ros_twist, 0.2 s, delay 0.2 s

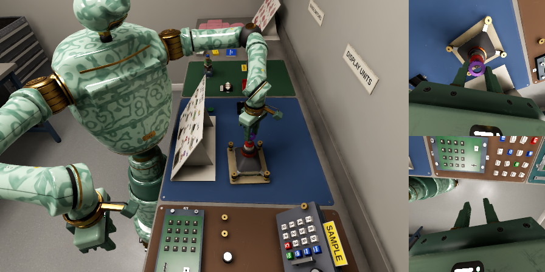R 517 -299 312, 0 0 -100, 88 -47 0, 30. L 458 276 196, 0 0 -100, 6 -100 0, 37. Base. Camera 837 -256 848, -55 44 -71, 66 75 -5

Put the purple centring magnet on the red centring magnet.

right_twist: {linear: {x: 0.000, y: 0.000, z: 0.000}, angular: {x: 0.00, y: 0.00, z: 0.00}}
right_gripper: {position: 0.030}
left_twist: {linear: {x: -0.002, y: -0.002, z: -0.031}, angular: {x: 0.00, y: 0.00, z: 0.00}}
left_gripper: {position: 0.031}
cmd_vel: {linear: {x: 0.000, y: 0.000}, angular: {z: 0.00}}
